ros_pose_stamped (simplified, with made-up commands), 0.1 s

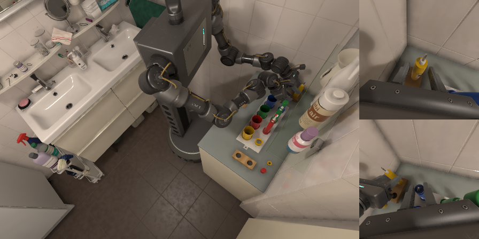R 611 150 167, 68 23 -70, 32 -95 0, 23. L 662 282 103, 77 -4 -64, -6 -100 0, 48. Base. Camera 470 -590 1093, -34 34 -88, 87 47 -16
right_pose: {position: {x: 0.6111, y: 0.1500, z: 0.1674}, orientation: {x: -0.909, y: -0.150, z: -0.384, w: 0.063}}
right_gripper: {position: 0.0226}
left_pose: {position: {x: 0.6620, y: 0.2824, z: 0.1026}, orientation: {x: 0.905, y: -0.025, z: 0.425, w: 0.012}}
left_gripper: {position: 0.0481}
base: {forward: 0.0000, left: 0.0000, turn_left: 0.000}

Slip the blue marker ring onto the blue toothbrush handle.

right_pose: {position: {x: 0.6113, y: 0.1502, z: 0.1602}, orientation: {x: -0.909, y: -0.150, z: -0.383, w: 0.063}}
right_gripper: {position: 0.0178}
left_pose: {position: {x: 0.6620, y: 0.2825, z: 0.1026}, orientation: {x: 0.905, y: -0.025, z: 0.425, w: 0.012}}
base: {forward: 0.0001, left: 0.0000, turn_left: 0.000}
